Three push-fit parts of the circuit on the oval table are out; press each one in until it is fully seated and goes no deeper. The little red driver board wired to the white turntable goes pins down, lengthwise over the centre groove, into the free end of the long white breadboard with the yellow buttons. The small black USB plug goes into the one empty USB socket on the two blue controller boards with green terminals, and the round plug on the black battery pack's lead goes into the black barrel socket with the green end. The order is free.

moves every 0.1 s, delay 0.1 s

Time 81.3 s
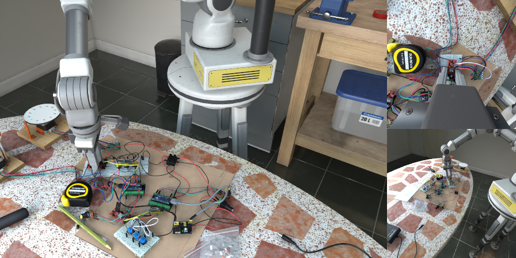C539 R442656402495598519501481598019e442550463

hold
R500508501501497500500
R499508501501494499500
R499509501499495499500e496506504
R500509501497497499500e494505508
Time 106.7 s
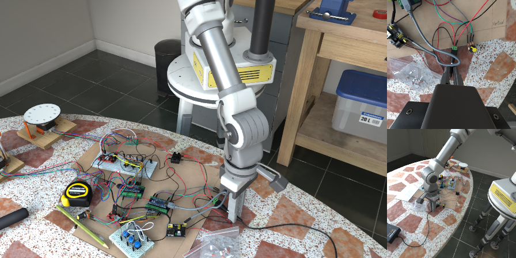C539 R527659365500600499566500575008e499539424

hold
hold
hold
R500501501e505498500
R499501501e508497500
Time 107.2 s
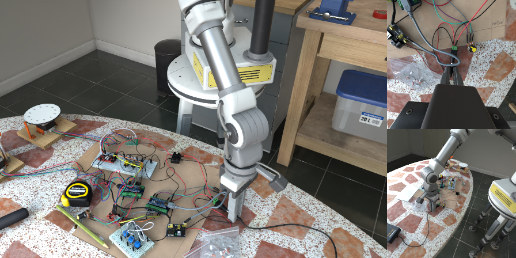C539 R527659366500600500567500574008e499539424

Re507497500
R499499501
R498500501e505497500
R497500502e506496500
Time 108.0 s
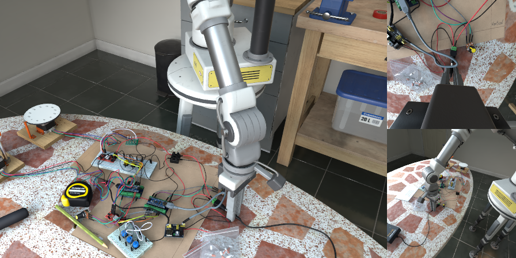C539 R526659366500600499567500574008e503536424

hold
R500500500
R501500499
hold
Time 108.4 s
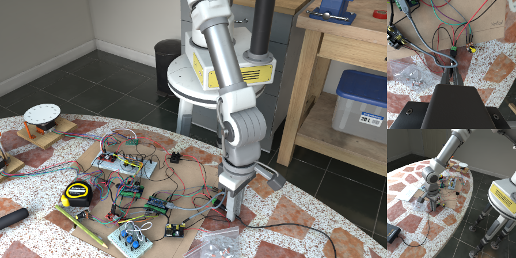C539 R526659366500600499567500574008e503536424

hold
R500499499
hold
hold
hold
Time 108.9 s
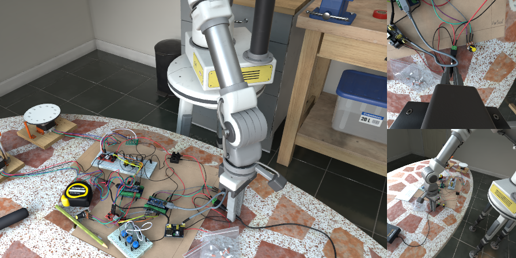C539 R526659366500600500567500574008e503537424

hold
R499500501
hold
R499500501
R499500501
hold
R498500501
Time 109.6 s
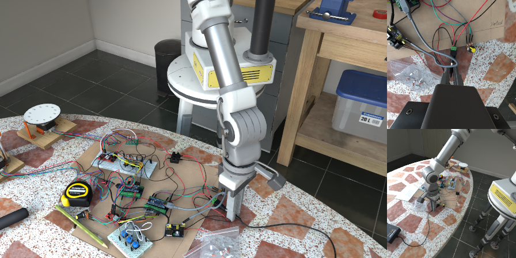C539 R526659366500600499567500574008e503536424

hold
hold
hold
R498501501
hold
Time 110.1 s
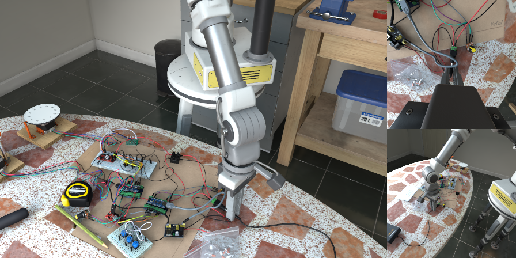C539 R526659366500600499567500574008e503536424

hold
hold
R500501500
hold
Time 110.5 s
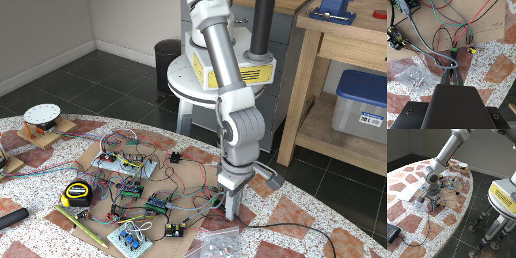C539 R525659367500600499567500574008e503536424

hold
hold
hold
R499501501
R498500502
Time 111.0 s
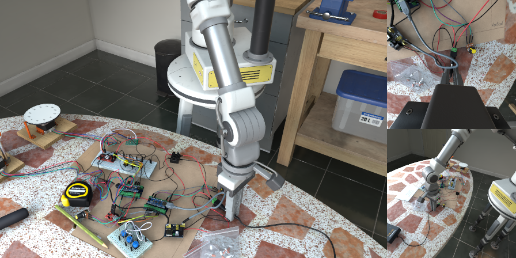C539 R525659367500600499567500574008e503536424

R497500503
hold
R497501502
R497501502
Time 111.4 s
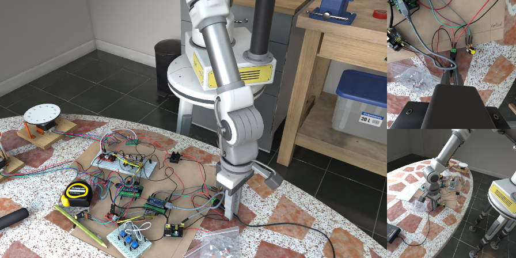C539 R525659367500600499567500574008e502536425

hold
hold
hold
hold
R500500500500500500510
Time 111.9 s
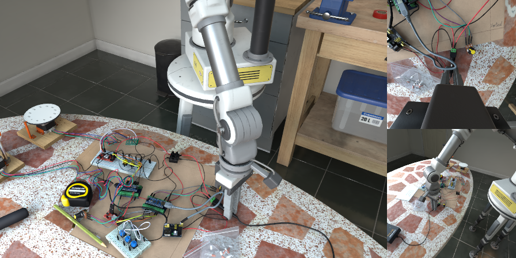C539 R524659368500600499567500574008e502536425

R500500500500500500508
hold
R500500499
hold
hold
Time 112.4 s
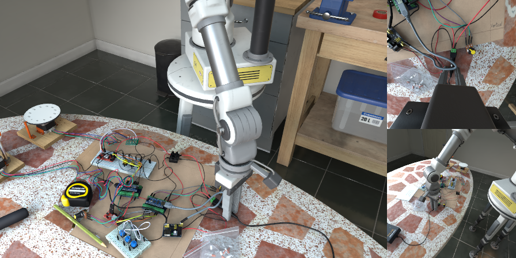C539 R524659368500600500567500574016e502536425

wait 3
R500490500
R500480500500499501516
R500475501500494501500
R499478501501488500525
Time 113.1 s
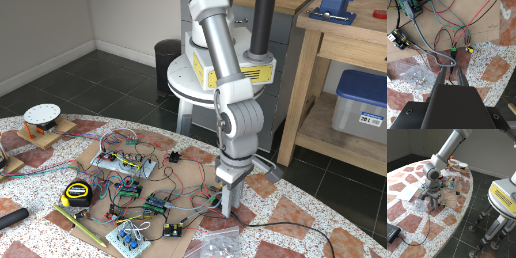C539 R524653368499600499565501576032e502532427

R498484501501483500500
R498490501500481500517
R500495502500481500500
R498497502501481500508
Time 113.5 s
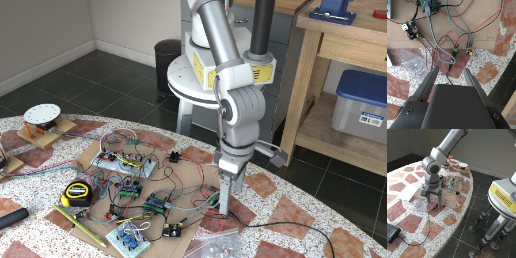C539 R524648368500600500547501588064e500530429

R498498501501481500500e489504500
R499498501501480500504
R499498501501481500500
R499499501501480500500
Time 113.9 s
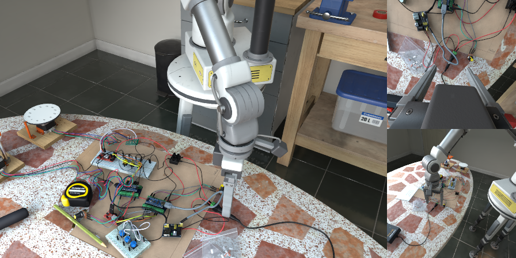C539 R523647369499600501521499598075e496530429

R498500501501481500500
R498500502501481500503
R500499502501481501500
R499500502501480501500
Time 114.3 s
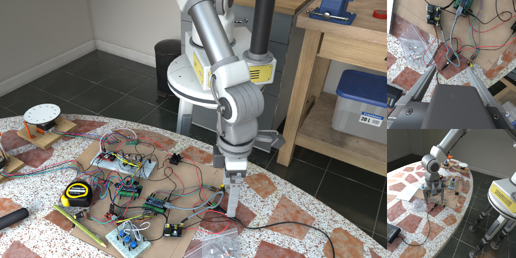C539 R523647369499600502491498600078e494532429

R499500501501480500500
R498501501502481500500
R498500501501481501500e493506499
R499501501501481500500
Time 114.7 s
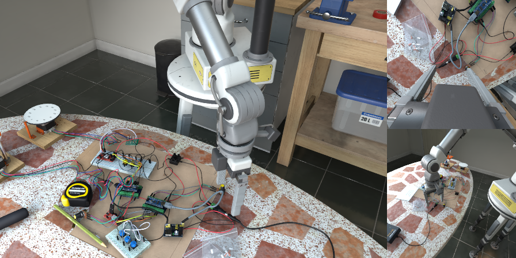C539 R522647370497600503464496593078e492533429

R498502501501480500500
R499504501501481500500
R499508502501480500500
R498513502501481500500
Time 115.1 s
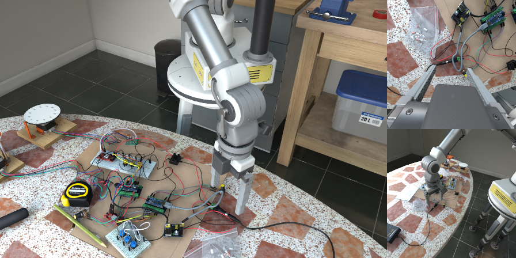C539 R522648370496600504442495582078e490535429

R499514501501484500500
R499512500500489500500
R500507500500494500500
hold
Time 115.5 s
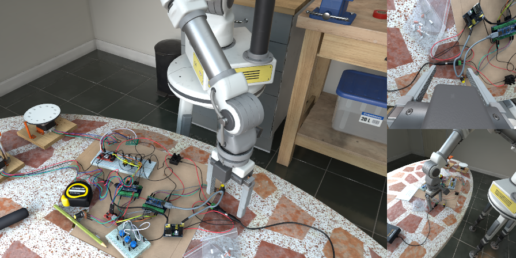C539 R521653370496600504427494568078e489539427

hold
hold
R500500495500496500500
R501501491500491500500
R501504490500491500500
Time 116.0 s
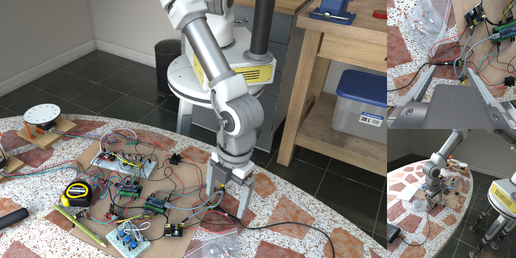C539 R521654369495600504424494565078e489540426

R501506493500493500500
hold
hold
hold
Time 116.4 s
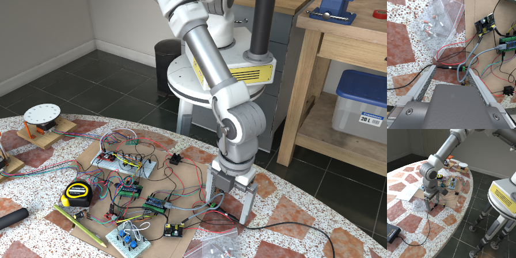C539 R522655367495600503419494558078e489543425

hold
R500502500
R500504500
R500505500
R500504500
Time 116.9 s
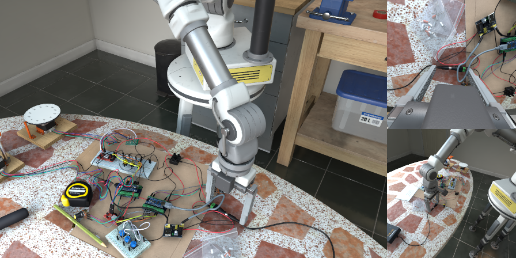C539 R522656367495600503419494558078e489543425

R500503500
R500503500
hold
hold
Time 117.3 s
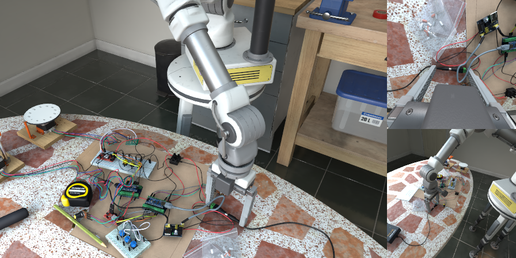C539 R521657367495600503419494558078e489544424

hold
hold
R500501500
R500502500500500500496
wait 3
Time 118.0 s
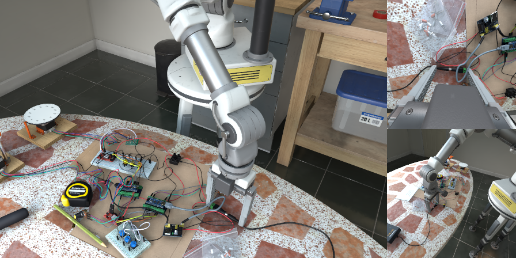C539 R521658367495600503419494558075e490544424

R500501500500500499495
hold
hold
hold
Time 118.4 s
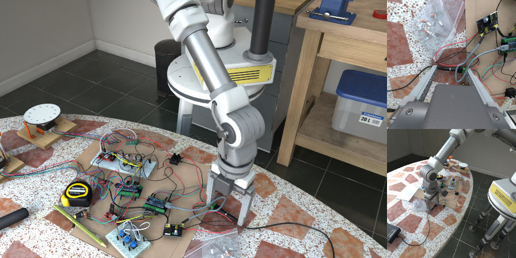C539 R521657367495600504419494558072e489544424

R501502499499499500494
hold
hold
hold
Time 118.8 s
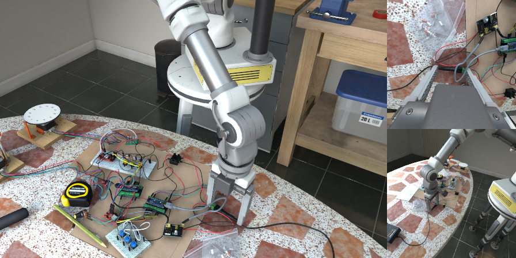C539 R521657367495600503419494558069e490544424

hold
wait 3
R501502500500500499493
hold
hold
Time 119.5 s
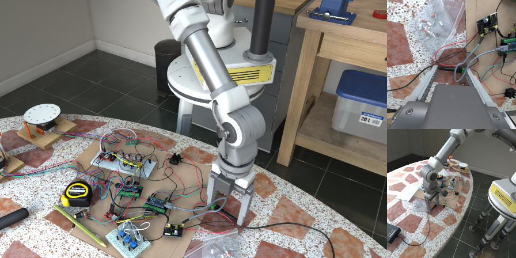C539 R521657367495600503419494558068e489544424

hold
R501502500500500500504
hold
hold
hold
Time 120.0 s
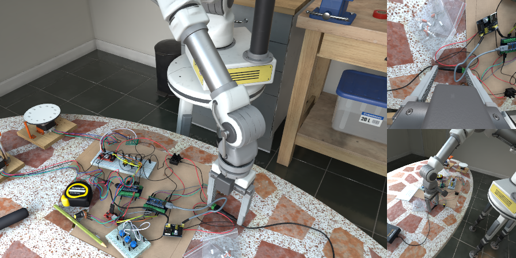C539 R521657367495600503419494558068e490544424

hold
hold
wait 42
R500502500500500499510
R500502500500500499504
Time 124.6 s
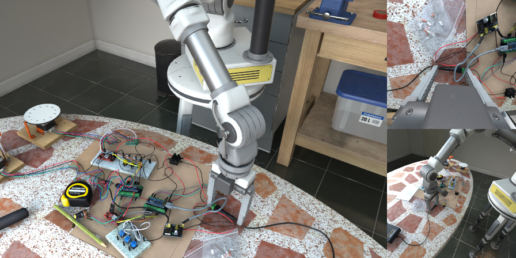C539 R521657367495600503419494558068e489544424

hold
hold
R501501499500500500508
R501500499
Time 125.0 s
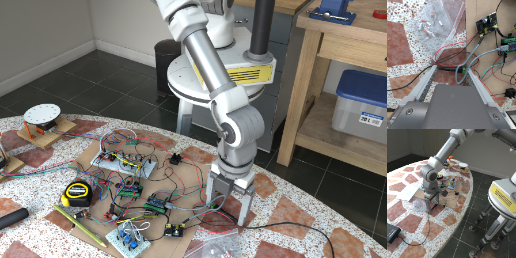C539 R521657367495600503419494558072e489544424

R500499500
hold
R500496500
R500492500
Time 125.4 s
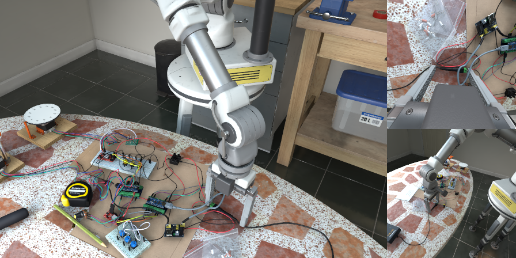C539 R521657367495600503419494558080e489543425

R499484501e495491506
R498477502e494487508
R497470502e495482511
R498463502e497478513
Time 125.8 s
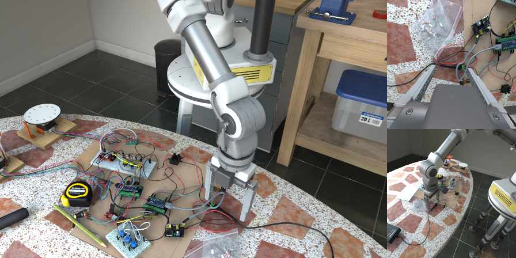C539 R521650367495600503419494558080e488538427

R498463501e498479513
R499468501500500500500e499483510
R500479500
R500490500
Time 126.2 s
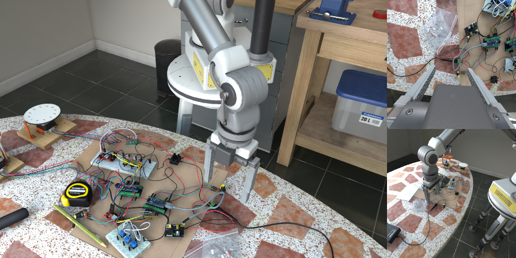C539 R520637368495600503419494558080e487532431

hold
hold
hold
hold
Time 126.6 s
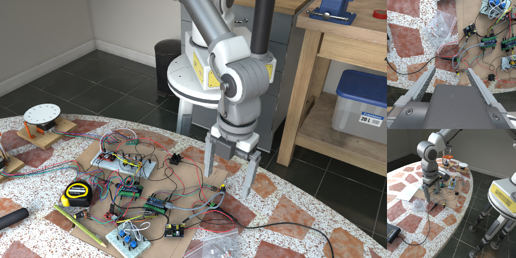C539 R520635368495600503419494558080e487531432

hold
hold
hold
hold
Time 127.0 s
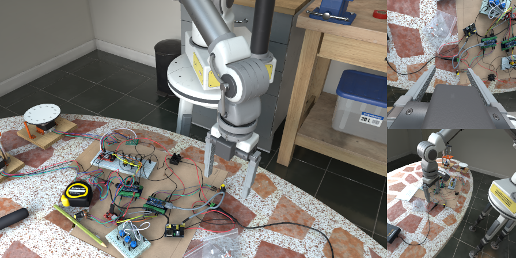C539 R520635368495600503419494558080e487531432

hold
hold
hold
hold
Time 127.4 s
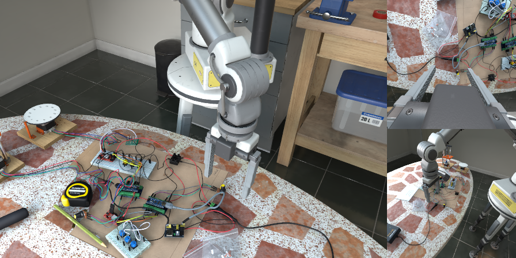C539 R520635368495600503419494558080e487531432

done
